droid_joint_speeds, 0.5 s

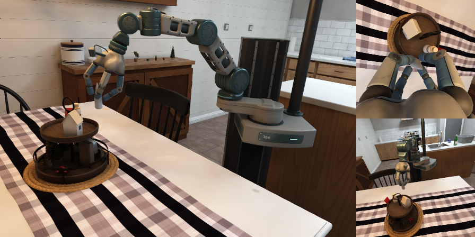R joints 101 -45 36 57 16 64 95, 303 -662 283, 11 -38 -92, -97 -24 -2, 16, tips 0 -16 157, 24 0 158, 0 19 154, -26 0 158. Torso joints 561. Camera 1236 -349 544, -94 -3 -34, -5 100 6

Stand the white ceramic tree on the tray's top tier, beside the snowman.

[-0.13, 0.20, 0.13, -0.20, -0.01, 0.06, -0.03, 0.99, 0.000, 0.000, 0.000, 0.000, 0.000, 0.000, 0.000, 0.000, 0.000, 0.000, 0.000, 0.000, 0.000]
